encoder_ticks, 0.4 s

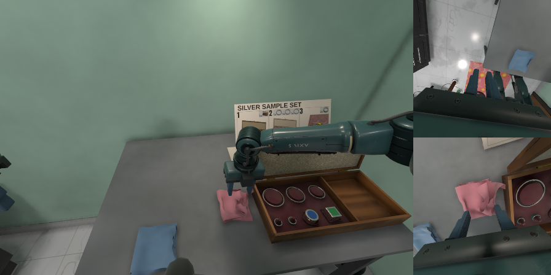R joints 88 41 -106 104 -96 73 66, 439 -165 89, 0 0 -100, -2 -100 0, 55. L joints 108 81 -91 123 -78 103 -137, 339 349 282, -1 0 -100, 1 -100 0, 16. Torso joints 426. Base. Head -8 37. Camera 115 -11 568, 79 -11 -61, -13 -99 0
3045,2509,838,3230,954,2880,2794,55,3276,2974,1012,3445,1158,3218,491,16,426,0,0,2048,1961,2472

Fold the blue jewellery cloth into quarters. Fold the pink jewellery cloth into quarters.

3018,2522,824,3217,928,2852,2751,55,3275,2974,1012,3446,1158,3218,491,16,426,0,0,2048,1961,2472
